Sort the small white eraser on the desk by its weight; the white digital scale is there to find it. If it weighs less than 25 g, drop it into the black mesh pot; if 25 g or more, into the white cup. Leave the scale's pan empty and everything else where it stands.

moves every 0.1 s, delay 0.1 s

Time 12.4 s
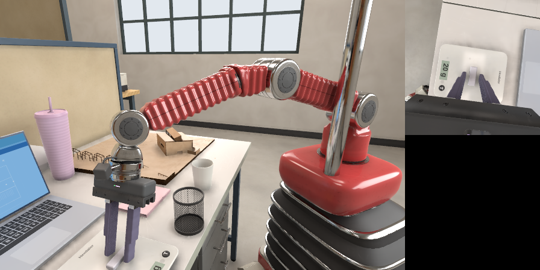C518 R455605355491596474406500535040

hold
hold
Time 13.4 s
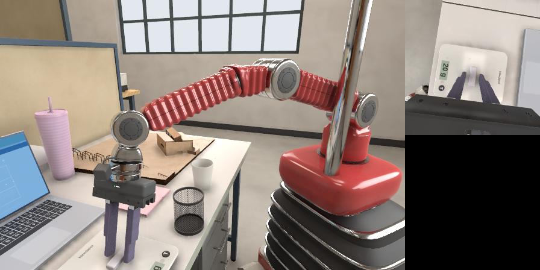C518 R455605355491596474406500535035

hold
hold
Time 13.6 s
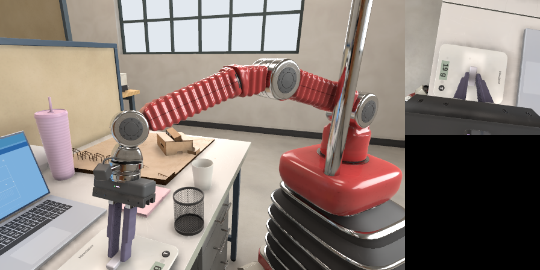C518 R455605355491596474406500535021

hold
hold
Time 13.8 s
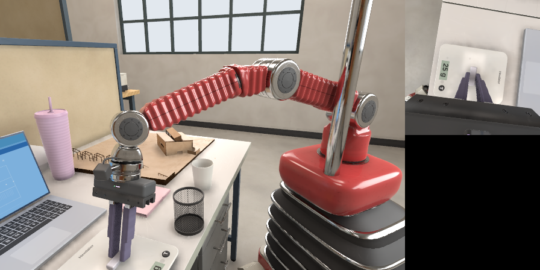C518 R455605355491596474406500535019

hold
R501493501
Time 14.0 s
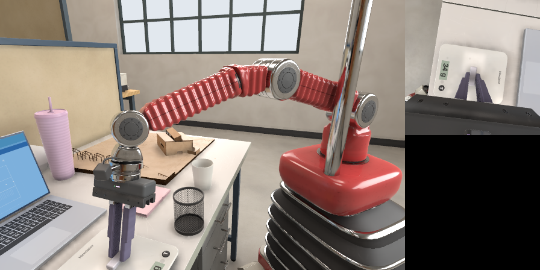C518 R455605355491596474406500535019

R502485502
R506473506
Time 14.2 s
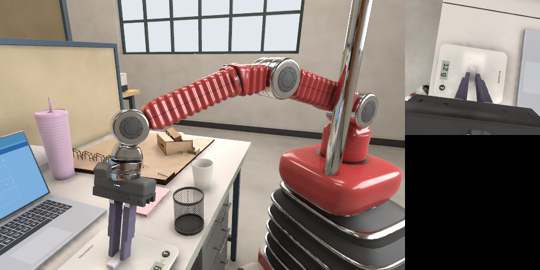C518 R455603355490596474406500535019

R511466510501499500500
R517459515503495500500
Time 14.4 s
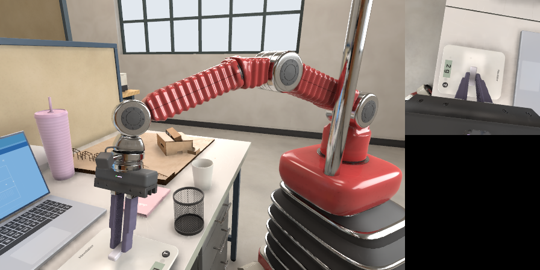C518 R457598356490596474406500535019

R522459520506490499500
R527461525507487498500
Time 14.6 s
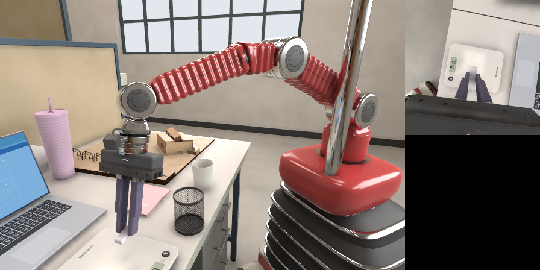C518 R459591358491596475405499532019

R531465528508486498500
R533470531508486498500
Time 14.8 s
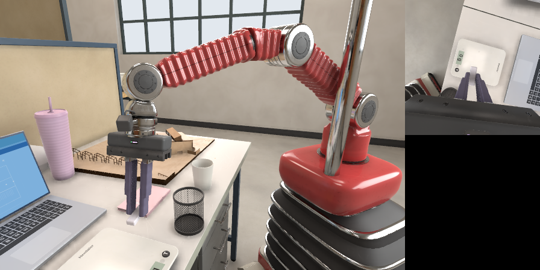C518 R466582365494598480402499521019

R535475532508486498500
R535484533508486498500
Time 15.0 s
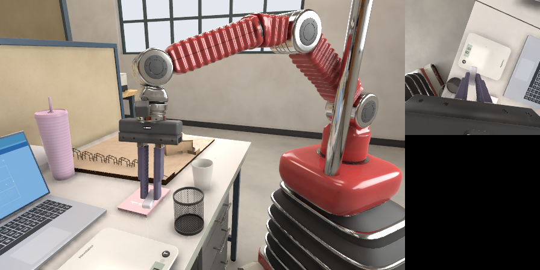C518 R473576371497599485401498511019

R534491531507487499500
R528499526506490499500
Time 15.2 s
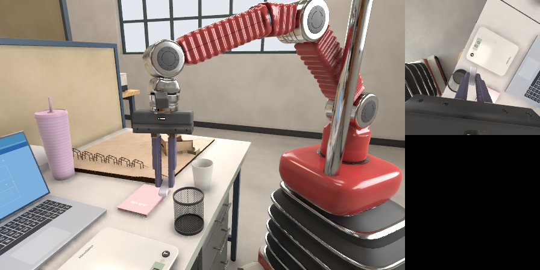C518 R480573378499599490400499501019

R522503520504493499500
R514507513503496499500
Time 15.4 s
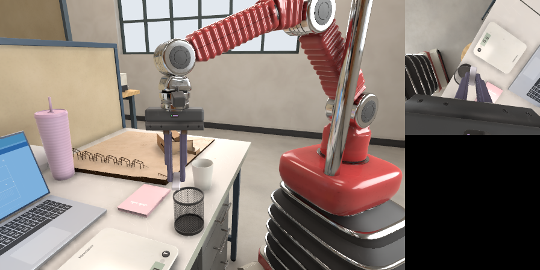C518 R486573383500600493400499494019

R508506508
R504504503
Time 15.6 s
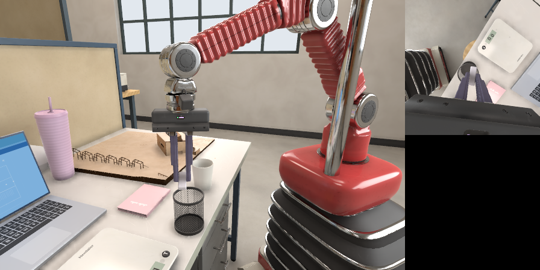C518 R488574385500600494400499492019

hold
hold
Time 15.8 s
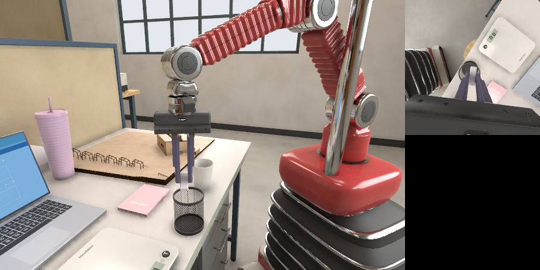C518 R489576386500600495400500492019

hold
hold
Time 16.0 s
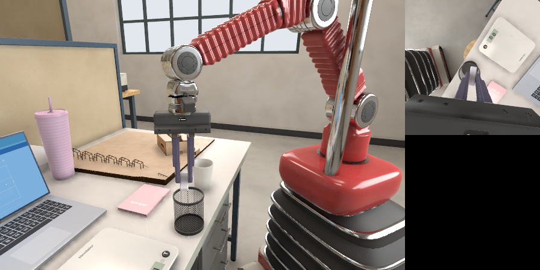C518 R489576386500600495400500492019

R503502502
R506508504
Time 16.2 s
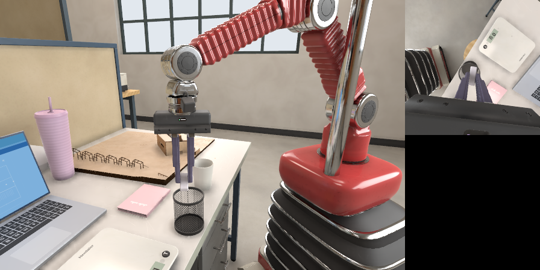C518 R489576386500600495400500492019

R506518504
R504527503
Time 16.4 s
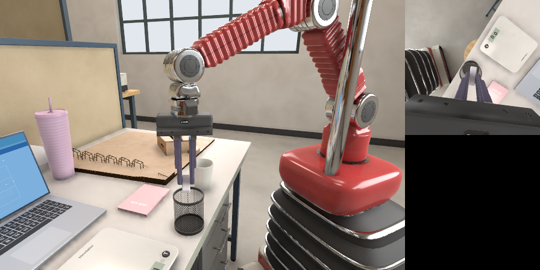C518 R490578387500600495400500492019

R502530502
R501528501
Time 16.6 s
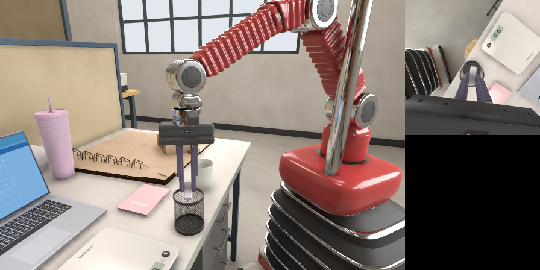C518 R491584387500600495400500492019

R501524500
R500519500
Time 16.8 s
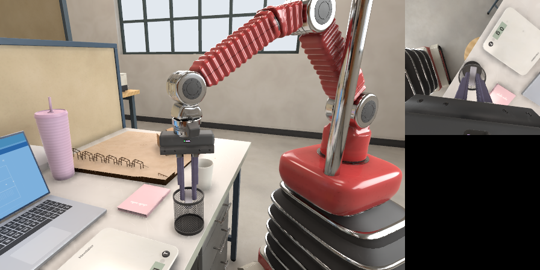C518 R491590388500600495400500492019

R499513500
R500508500500500500510
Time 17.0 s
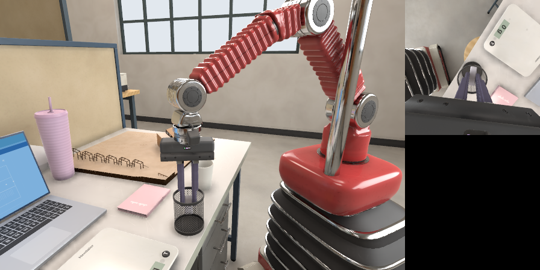C518 R491594388500600495400500492019

R500503500
hold
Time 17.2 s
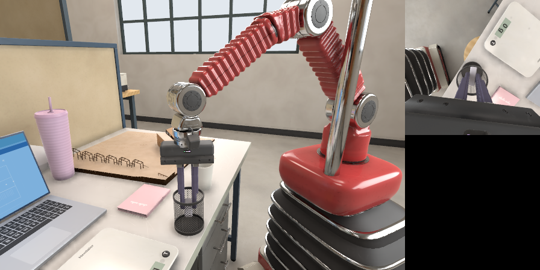C518 R491596388500600495400500492019

hold
hold
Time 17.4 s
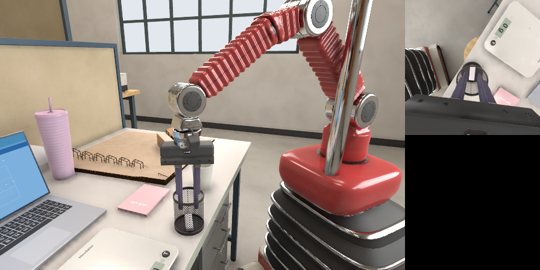C518 R491596388500600495400500492029

hold
R500492500
R500484500
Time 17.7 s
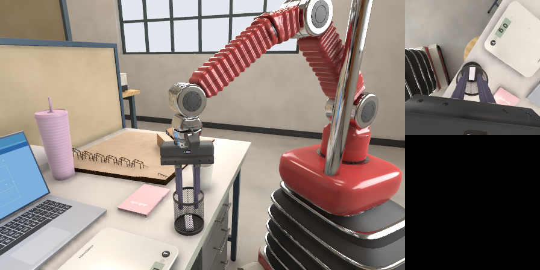C518 R491596388500600495400500492029

R500472500
R500462500
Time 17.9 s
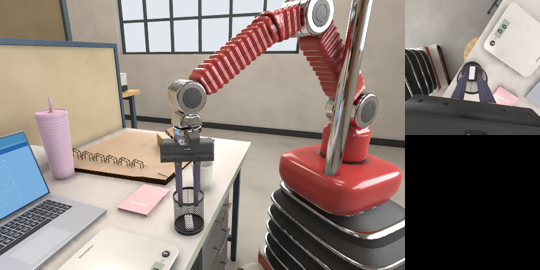C518 R491593388500600495400500492029

R497453500
R495450501500500500540
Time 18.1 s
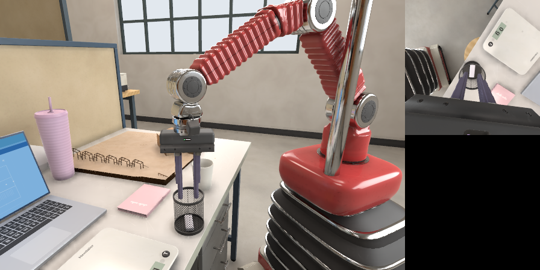C518 R491588388500600495400500492029

R493453501500500500540
R493461501500500500540
